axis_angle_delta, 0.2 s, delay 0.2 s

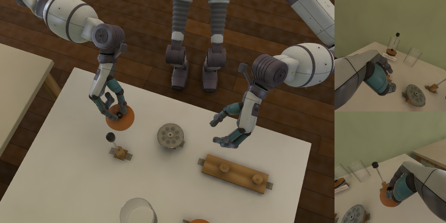R 692 -239 940, 51 51 -69, 71 -71 0, 4, tips 22 43 153, 24 79 155, 9 55 79. L 735 96 951, 22 -72 -66, -96 -29 -1, 36, tips 21 -29 153, 30 -86 154, 6 -86 154. Base. Camera 1139 17 2011, -40 -8 -92, -11 99 -4

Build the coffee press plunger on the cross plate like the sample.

right position: 2.1 6.6 0.8; rotation: 0.07 -0.05 1.00 15.6; gripper: 0.0; thumb: 0.2 1.1 -0.3; index: 0.2 -1.2 -0.3; middle: 0.0 0.0 0.0
left position: 0.0 0.0 0.1; rotation: -0.18 -0.97 0.17 0.1; thumb: 0.0 -0.1 0.0; index: 0.0 0.0 0.0; middle: 0.0 0.0 0.0
base: 0.0 0.0 0.0
